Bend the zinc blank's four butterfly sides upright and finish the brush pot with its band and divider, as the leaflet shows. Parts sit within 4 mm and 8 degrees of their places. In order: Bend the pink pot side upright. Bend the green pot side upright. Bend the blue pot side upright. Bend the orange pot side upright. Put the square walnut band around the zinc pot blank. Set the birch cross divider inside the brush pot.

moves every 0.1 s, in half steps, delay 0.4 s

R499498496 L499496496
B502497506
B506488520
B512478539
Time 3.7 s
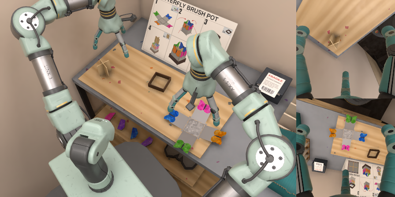C555 R527683371500600500439500579142t500418647i571541647m429541647e557645311 L454704464500600500561500421142t500582647i571459647m429459647e401638418

L507496493 B517469554
B519466560
B519466558
B515473548
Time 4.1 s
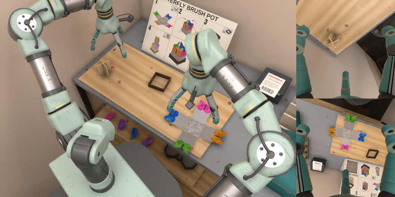C555 R526683373500600499436500577142t500418647i571541647m429541647e559645312 L451705463500600500564500423142t500582647i571459647m429459647e400638416

B510482531
hold
hold
hold
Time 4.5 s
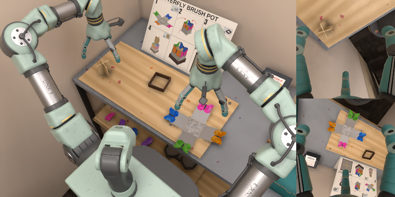C555 R532683377499600500424500565142t500418647i571541647m429541647e573645326 L442704454500600500576501435142t500582647i571459647m429459647e398638398

hold
hold
hold
L503496496
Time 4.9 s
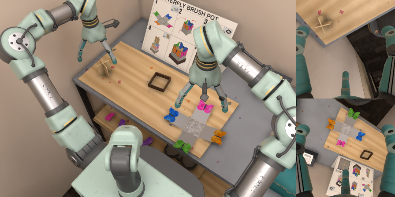C555 R531683379500600500422500563142t500418647i571541647m429541647e574645328 L439704453500600500578500437142t500582647i571459647m429459647e397638396

hold
hold
Rt500507500i494497500m506497500 L491496482500492500500t500493500i494503500m506503500
Rt500512500i490494500m510494500 L485494463500484500500t500488500i489506500m511506500
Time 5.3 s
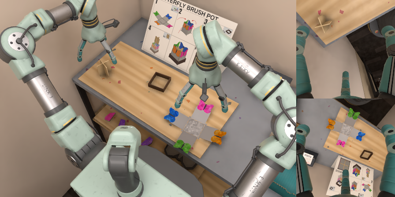C555 R532683379500600500422500563142t500418647i571541647m429541647e574645327 L440704453500600500578500437142t500582647i571459647m429459647e398638396

Rt500511500i490494500m510494500 L470492431500470500500t500489500i490506500m510506500
Rt500509499i491495499m509495499 L455490406500458500500t500491500i491506500m509506500e431504436
Rt500506500i497498500m503498500 L440488385500446500500t500494500i497502500m503502500e411514420
Rt500505500i497498500m503498500 L434488374500440500500t500495500i496502500m504502500e409516408
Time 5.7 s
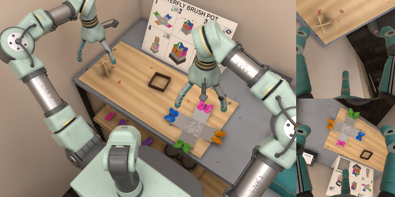C555 R531683379500600500422500563134t500425647i565537647m435537647e574645327 L438704451500600500580500439134t500575647i565462647m435462647e396637394

Rt500497501i495497501m505497501 L429490369500436500500t500502500i496502500m504502500e409526401
R500498498t500509502i479488500m521488500 L429494367498432502500t500492501i481511500m519511500e412534396
Rt500502500i499499500m501499500 L428498364498430502500t500498500i499501500m501501500e412548396
Rt500511500i490494500m510494500 L427502366498428502500t500490500i490506500m510506500e411566400
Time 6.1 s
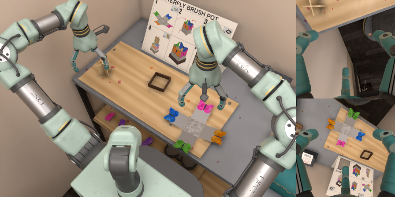C555 R531683379500600500422500563116t500435647i557533647m443533647e574645327 L432703438500600501591500458116t500566647i558467647m442467647e387638386

Rt500498498i509505499m491505499 L423506368498426502500t500502499i508495499m492495499e416576397
Rt500497499i507504499m493504499 L421512369498422502500e418590395
L418518373498418502500e426602397
L415526378498414502500e434612396
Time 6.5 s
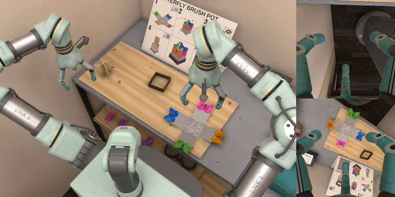C555 R531683379500600500422500563097t500440648i548527648m452527648e574645327 L419703415501600501600499498098t500560647i548472647m452472647e369645365

L411538388498410502500e445618392
L407552399498404502500e458622388
L404570425498400502500e469618393
L407586454498398502500e482606411
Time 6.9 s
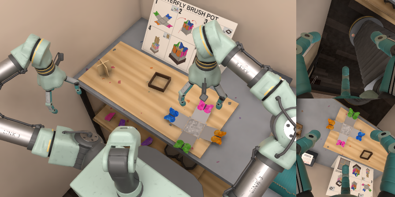C555 R531683379500600500422500563109t500437647i554531647m446531647e574645328 L406705395501600501592499540109t500563647i554469646m446469646e356661347

L425598500498406502500
L450602541500418502500
L494590576500440502500
L537572594500460502500
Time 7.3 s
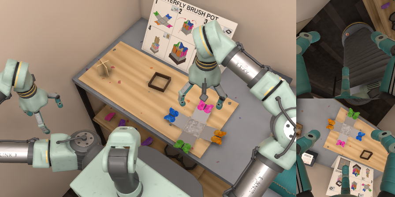C555 R531683379500600500422500563109t500437647i554531647m446531647e574646328 L393714383501600501564499576110t500563647i554468646m446468646e351676334

L578548592500478502500
L607530583
L626518568502500502500
L634510558502506500500
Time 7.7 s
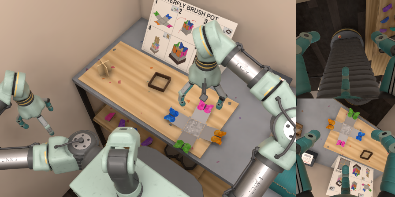C555 R531683379500600500422500563109t500437647i554531647m446531647e574646328 L387731392501600500525500597110t500563647i554468646m446468646e348691337

L639506550502510500500e560516692
L642504545500510500500e573518689
L643502541500512500500e590518684
L644502535500512498500
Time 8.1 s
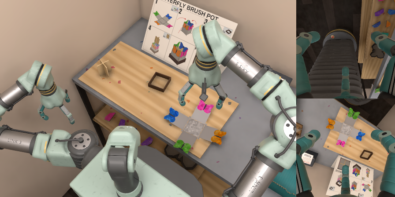C555 R531683379500600500422500563109t500437647i554531647m446531647e574646328 L405735404500600500522500598110t500563647i554468646m446468646e350694366

L646500534500514498500
L647502530500514498500
L647502528500514500500
L648502526502514500500e647506615
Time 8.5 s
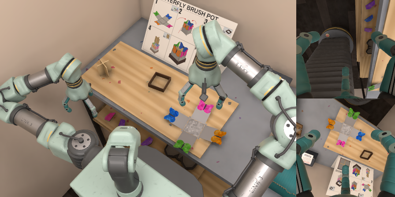C555 R531683379500600500422500563109t500437647i554531647m446531647e574645327 L424736411500600500527500596110t500563647i554468646m446468646e359696388

L646502525502516500500e650506601
L646500525502516498500e645504584
L646500525500516498500e648500568
L648502524500516498500e646500558
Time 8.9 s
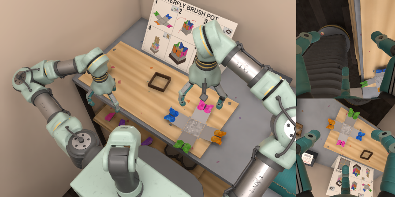C555 R531683379500600500422500563109t500437647i554531647m446531647e574645327 L450737417500600499535501594110t500563647i554468646m446468646e384699417

L649504522500516498500
R499500496 L649502522502518498500
R498510489502496500500 L647502517502526498500
R495528481502490500500 L648500515502542498500
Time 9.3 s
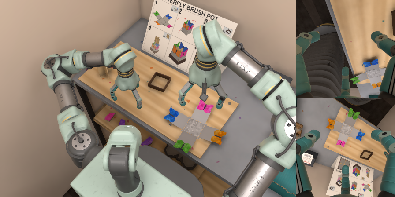C555 R531683379500600500422500563109t500437647i554531647m446531647e574645327 L471737421500600500542500591110t500563647i554468646m446468646e402699428

R490556466500480500500 L649498510500566500500
R486584453500470500500 L650494506500590500500
R482604444500464500500 L650492502500608498500
R481614439500460500500 L649492499500616498500
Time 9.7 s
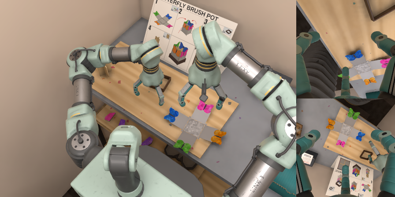C555 R531685378500600500421500562109t500437647i554531647m446531647e575646328 L497738426500600500555500584110t500563647i554468646m446468646e430697435

R479618437500460500500 L649490497500620498500
R478620435500458500500 L649490497500622498500e642468457
R478620435500458500500 L649490497501624496500
R478618435500458500500 L647492499501622496500
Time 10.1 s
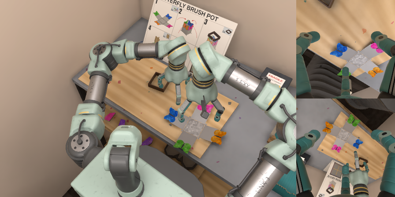C555 R529697372500600500413500549109t500437647i554531647m446531647e580653328 L518738427499600499585501552110t500563647i554468646m446468646e447693435

R479614439500462502500 L643490498501618496500
R480606441498464502500 L630490500502608498500
R485584452500472502500 L606490498502588498500
R488560465500478500500 L576492498502566498500
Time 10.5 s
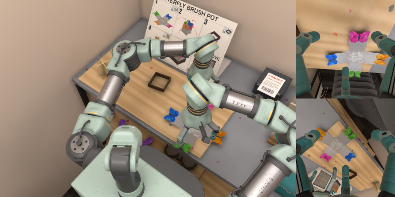C555 R526716363501600500404500528109t500437647i554531647m446531647e587666331 L541737427499600499599501488110t500563647i554468646m446468646e469687429

R492534480 L543494498500540498500
L518496499
hold
hold
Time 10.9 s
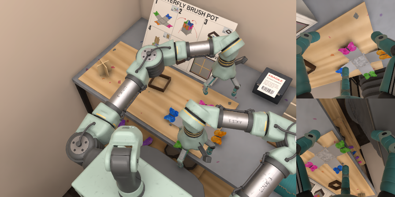C555 R523733354500600500401500510109t500437647i554531647m446531647e589678334 L562736427499600500578501437110t500563647i554468646m446468646e491683417

R498498498
R498498498
hold
hold
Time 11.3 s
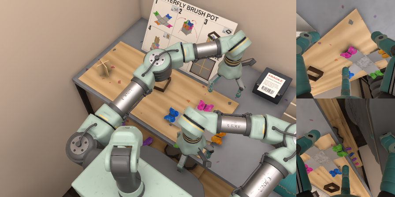C555 R523736353500600500400500506109t500437647i554531647m446531647e589681335 L566736427500600500569500427110t500563647i554468646m446468646e497683412

R496496497 L494496497
hold
L495496495
hold
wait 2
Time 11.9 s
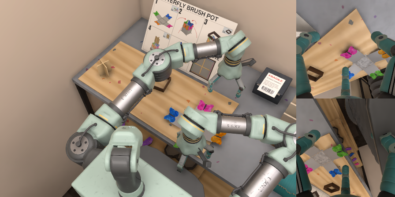C555 R523736352500600500400500506109t500437647i554531647m446531647e589681335 L566736427500600500569500427110t500563647i554468646m446468646e497683412

hold
R500498500500498500500 L495498503500498500500 B499501498
R501498504500496500500 L492498509 B497502494
R502498509500494500500 L488496518500494498500 B495504489
R503496515500492500500 L483496523500492498500 B493505485
R505498519500492500500 L482496531500490498500 B492506482
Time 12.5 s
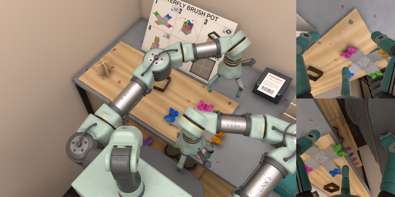C555 R522736352500600500400500506109t500437647i554531647m446531647e589681335 L566736427500600500569500428110t500563647i554468646m446468646e497683412

R506498523500490500500 L479498537500490500500 B491507480
R510498524500490500500 L480498539500490500500 B490508478
R509498526500488500500 L478498541500490500500 B490508478
R510498524500490500500 L479498539500490500500 B490507479
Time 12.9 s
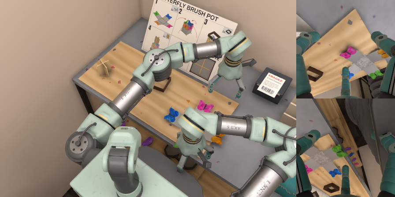C555 R522736352500600500400500506109t500437647i554531647m446531647e588681331 L566736427500600500569500427110t500563647i554468646m446468646e496683412

R508498522500490498500 L481498537502490500500 B492507481
R509498518500492498500 L484498530502492500500 B493506484
R505498515 L487498524502492500500 B495504488
R504498511500496500500 L491498517 B496502493
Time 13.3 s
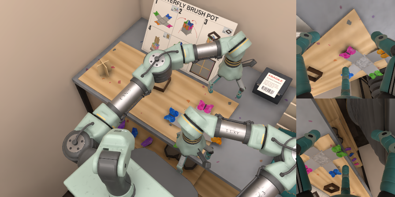C555 R522736352500600500400500507109t500437647i554531647m446531647e585680323 L566736426500600500568500427110t500563647i554468646m446468646e497683410

hold
L496498501
hold
hold
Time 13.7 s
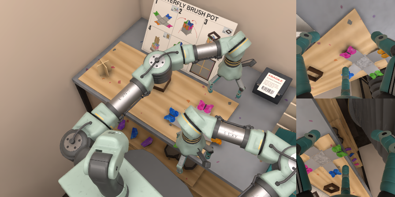C555 R522736352500600500400500507109t500437647i554531647m446531647e582679317 L566736427500600500568500427110t500563647i554468646m446468646e497683410

hold
hold
R498518500 L496516499
R500540500 L496538501
